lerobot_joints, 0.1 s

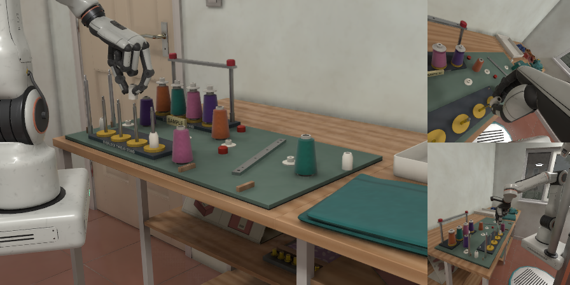R joints -74 -3 116 -65 92 83, 305 364 186, 1 0 -100, 91 -41 1, 14, tips 21 50 176, 33 86 178, 8 83 177, -14 61 79, -31 60 72. Torso joints 424. Base. Camera 281 -1173 466, 15 95 -28, 99 -17 -3
{"j1.pos": -74.1, "j2.pos": -3.0, "j3.pos": 115.8, "j4.pos": -65.3, "j5.pos": 91.6, "j6.pos": 83.4, "grip.pos": 10, "thumb_x.pos": 20.9, "thumb_y.pos": 49.8, "thumb_z.pos": 175.8, "index_x.pos": 33.4, "index_y.pos": 85.9, "index_z.pos": 177.6, "middle_x.pos": 8.4, "middle_y.pos": 83.5, "middle_z.pos": 177.0, "ring_x.pos": -14.1, "ring_y.pos": 61.0, "ring_z.pos": 79.4, "little_x.pos": -31.0, "little_y.pos": 59.5, "little_z.pos": 72.2, "t1.pos": 424.4, "forward.pos": 0.0, "left.pos": 0.0, "turn_left.pos": 0.0}

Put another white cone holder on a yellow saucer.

{"j1.pos": -74.1, "j2.pos": -3.0, "j3.pos": 116.5, "j4.pos": -64.9, "j5.pos": 90.5, "j6.pos": 84.5, "grip.pos": 0, "thumb_x.pos": 23.0, "thumb_y.pos": 61.7, "thumb_z.pos": 172.1, "index_x.pos": 32.1, "index_y.pos": 78.5, "index_z.pos": 175.7, "middle_x.pos": 8.3, "middle_y.pos": 78.8, "middle_z.pos": 175.1, "ring_x.pos": -14.3, "ring_y.pos": 61.5, "ring_z.pos": 79.0, "little_x.pos": -30.5, "little_y.pos": 59.5, "little_z.pos": 72.2, "t1.pos": 424.4, "forward.pos": -0.3, "left.pos": 0.0, "turn_left.pos": 0.0}
